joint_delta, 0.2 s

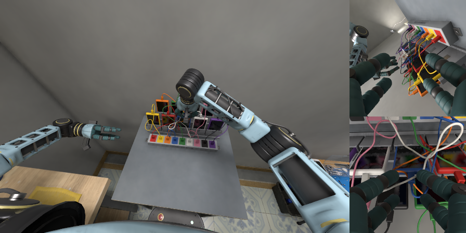R joints 66 10 -61 93 45 -106 -25, 522 6 220, 36 0 -93, 0 100 0, 21, tips 18 -18 131, 19 19 131, -19 25 132, -19 -19 131. L joints 10 76 -34 78 160 -82 -152, 404 333 150, 11 -97 -21, 58 24 -78, 42, tips 19 29 131, 19 -29 131, -19 -30 131, -19 29 131. Torso joints 745. Base. Camera 132 13 623, 66 8 -75, 13 -99 0

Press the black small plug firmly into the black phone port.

R556540491503567504492499t500500500i500500500m500495500r500500500 L500500500501500501501501t500500500i500500500m500500500r500500500 B500500500
